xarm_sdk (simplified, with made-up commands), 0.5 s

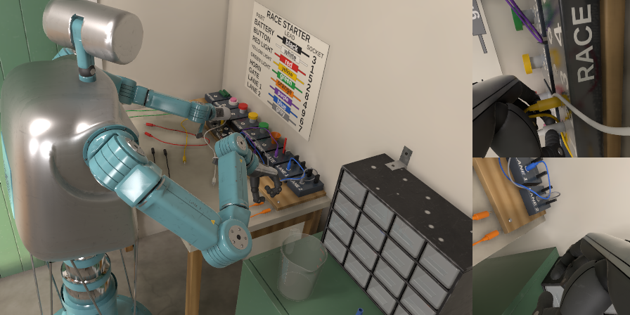R 501 -199 134, 7 -42 -91, 99 16 0, 12, tips 18 28 107, 17 66 108, 6 44 75. L 645 406 55, 26 78 -56, -96 25 -9, 0, tips 15 -36 106, 19 -56 109, 7 -45 63. Base. Camera -137 -1006 994, 44 69 -58, 87 -48 9
right.set_servo_cartesian([500.6, -199.4, 134.3, 179.8, 25.0, 98.9])
right.set_gripper_position(102)
right.move_thumb(17.7, 28.3, 106.6)
right.move_index(17.3, 66.0, 107.8)
right.move_middle(6.4, 43.8, 74.6)
left.set_servo_cartesian([644.7, 406.0, 54.8, -171.2, 55.1, -97.3])
left.set_gripper_position(0)
left.move_thumb(15.2, -35.7, 105.6)
left.move_index(18.8, -56.3, 108.7)
left.move_middle(6.8, -45.1, 62.6)
base.move(0.0, 0.0, 0.0)

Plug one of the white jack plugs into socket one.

right.set_servo_cartesian([501.7, -198.7, 134.1, 179.8, 25.1, 99.0])
right.set_gripper_position(103)
right.move_thumb(17.4, 27.5, 106.2)
right.move_index(17.1, 66.0, 107.5)
left.set_servo_cartesian([644.7, 405.9, 53.7, -172.5, 55.1, -98.4])
left.move_thumb(19.7, -51.0, 97.3)
left.move_index(21.5, -40.7, 98.2)
left.move_middle(6.8, -45.1, 62.7)
